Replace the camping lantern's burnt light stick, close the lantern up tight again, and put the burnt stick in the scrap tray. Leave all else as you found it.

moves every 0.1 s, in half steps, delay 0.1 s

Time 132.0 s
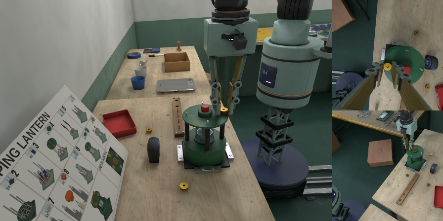C530 R539584400500600500400500494024e592423474

R500500500500414500500
R500500500500414500500
R500500500502414501500
R500500500499414502500
R500500500500414500500
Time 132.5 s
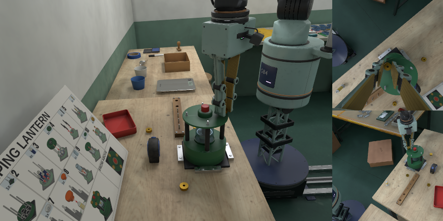C530 R539584400500600500433500426024e592424474

R499500502500414500500
R500500500500414500500
R500498500500434500500
R500496500500468500500
hold
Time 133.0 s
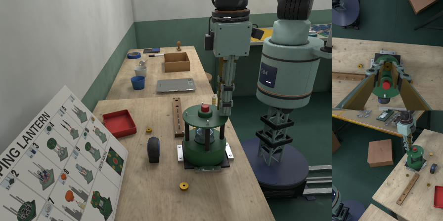C530 R539584401500600500500500400024e592423474

hold
hold
R500496500
R500478500500504500500
R497460501500508500500
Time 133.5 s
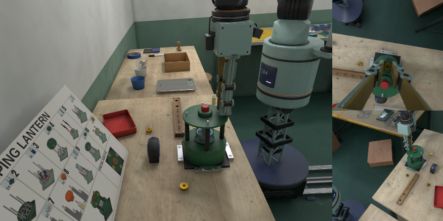C530 R539583401500600500503500400024e593423475

R488442510500514500500
R475438523500522500500
R451454547500530500500
R431478566501534498500
R415496578501534498500
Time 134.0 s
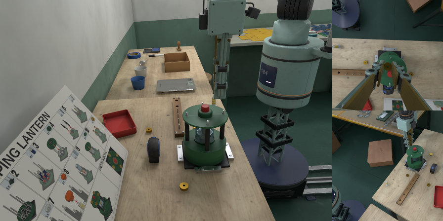C530 R533571407499600500484499401024e591417483

R413502582500534500500
R414508580502536501500
R415514578502536501500
R416524576502536501500
R420532578502536501500
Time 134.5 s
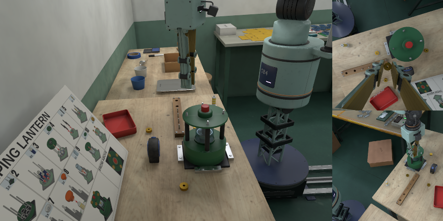C530 R510573427501600499454500411024e578418493

R422544573503536504500
R428560566503534504500
R438576556503534504500
R450590546501534503500
R464604531501536503500
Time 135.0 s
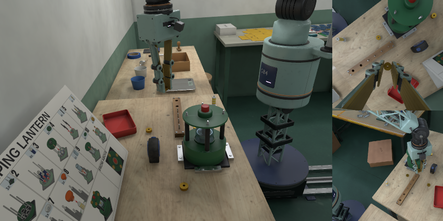C530 R492587444501600500429501430024e563428498

R478610520501536503500
R491614509503534504500
R499610502501532503500
R504590497501526503500
R501566498500518504500
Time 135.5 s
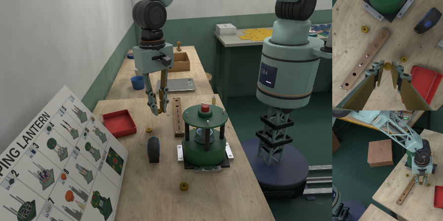C530 R488612448501600500412501452024e552440493

R501542498
R501530498499504502500
hold
R500506500
hold
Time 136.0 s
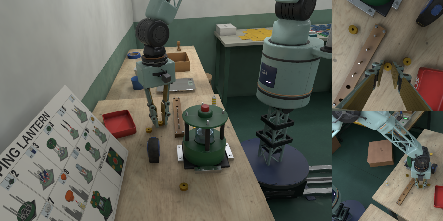C530 R488623448500600500408500461024e549447490

hold
R501500498500498500512
hold
R500500500500500500500
hold
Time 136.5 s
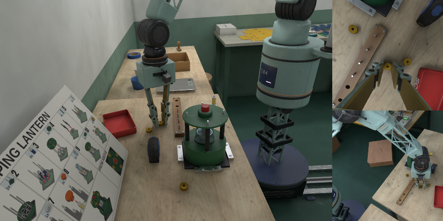C530 R488623448500600500408500460024e549447490

hold
hold
hold
hold
R500498500
R500482500
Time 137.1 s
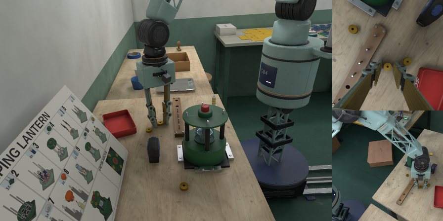C530 R488623448500600500408500460036e549447490

R500462500500498500500
R500432500500494500500
R500410500500492500500
R504396497500490500500
R505394494500488500500
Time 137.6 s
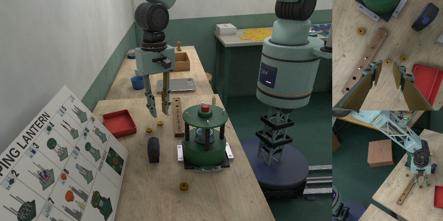C530 R488606448499600500410499455036e556436495

R513396484501486498500
R520400474501488498500
R531408457501488498500
R543420443501488498522
R552436432501488498500
